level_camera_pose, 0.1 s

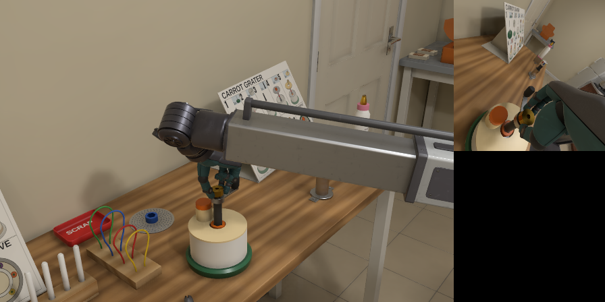R -31 566 959, -1 100 1, 71 0 70, 22, tips 14 29 121, 23 66 123, 5 64 122, -8 29 64, -17 31 56. Base. Camera 1635, -1 44 90, 100 2 0
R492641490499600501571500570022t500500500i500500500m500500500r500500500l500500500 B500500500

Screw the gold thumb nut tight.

R492641490500600501570500571008t500503499i500499500m500499500r500500499l501500500
